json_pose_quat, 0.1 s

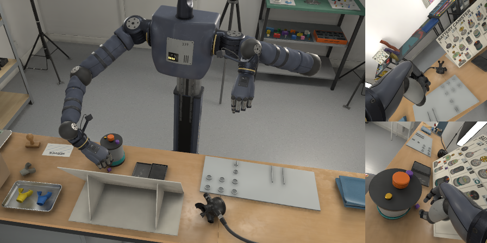R 570 -194 62, -17 2 -98, 13 99 0, 12, tips 15 26 124, 16 63 124, 6 43 74, -10 40 65, -22 39 59. L 441 299 373, 0 0 -100, -100 0 0, 0, tips 21 -44 80, 17 -48 124, 6 -43 74, -10 -40 66, -22 -38 60. Base. Camera 1375 335 1112, -73 -18 -66, -26 96 3
{"right": {"position": [0.570, -0.194, 0.062], "rotation": [0.087, -0.063, -0.994, -0.007], "gripper": 0.012, "thumb": [0.015, 0.026, 0.124], "index": [0.016, 0.063, 0.124], "middle": [0.006, 0.043, 0.074], "ring": [-0.010, 0.040, 0.065], "little": [-0.022, 0.039, 0.059]}, "left": {"position": [0.441, 0.299, 0.373], "rotation": [0.001, 0.706, -0.708, -0.002], "gripper": 0.000, "thumb": [0.021, -0.044, 0.080], "index": [0.017, -0.048, 0.124], "middle": [0.006, -0.043, 0.074], "ring": [-0.010, -0.040, 0.066], "little": [-0.022, -0.038, 0.060]}, "base": [0.000, 0.000, 0.000]}

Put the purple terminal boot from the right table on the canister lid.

{"right": {"position": [0.570, -0.193, 0.061], "rotation": [0.087, -0.068, -0.994, -0.007], "gripper": 0.001, "thumb": [0.016, 0.039, 0.121], "index": [0.017, 0.053, 0.121], "middle": [0.006, 0.043, 0.072], "ring": [-0.010, 0.040, 0.064], "little": [-0.021, 0.039, 0.058]}, "left": {"index": [0.017, -0.048, 0.125], "ring": [-0.010, -0.040, 0.067]}}
